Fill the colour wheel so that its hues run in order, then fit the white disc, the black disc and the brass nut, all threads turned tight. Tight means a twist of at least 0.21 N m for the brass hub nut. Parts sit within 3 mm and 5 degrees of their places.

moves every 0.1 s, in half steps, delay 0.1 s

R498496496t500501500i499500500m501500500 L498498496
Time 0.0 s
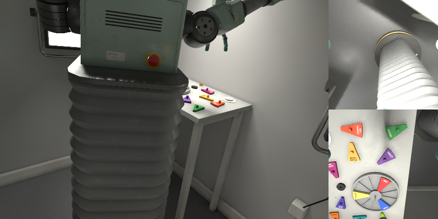C523 R564528536500600500401500484142t500418647i571541647m429541647e604461479 L478532539500600500599500516142t500582647i571459647m429459647e413472510

Rt500509500i492496500m508496500 L492504498
Rt500512500i490494500m510494500 L484514500
Rt500511500i491494500m509494500 L466532506
R498498498t500508499i491495499m509495499 L446554511
Rt500506500i491495500m509495500 L428574517
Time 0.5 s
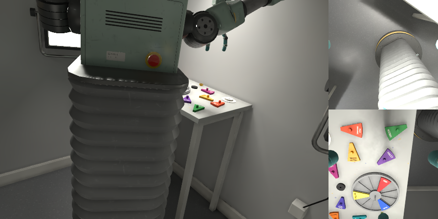C523 R564528536500600500401500484123t500430647i560535647m440535647e604461479 L475535540500600500599500516142t500582647i571459647m429459647e409475511

Rt500505500i491495500m509495500 L416588519
Rt500506500i490494500m510494500 L412594519
Rt500507500i490494500m510494500 L412596519
Rt500508500i490494500m510494500 L412596517
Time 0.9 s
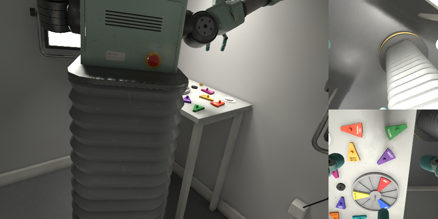C523 R563528536500600500401500484101t500438647i549528647m451528647e604461479 L460551544500600500599500516142t500582647i571459647m429459647e397485511

Rt500508500i490494500m510494500 L412598513
Rt500508500i490494500m510494500 L412598509
Rt500508500i490494500m510494500 L414600505
Rt500508500i489494500m511494500 L416600499
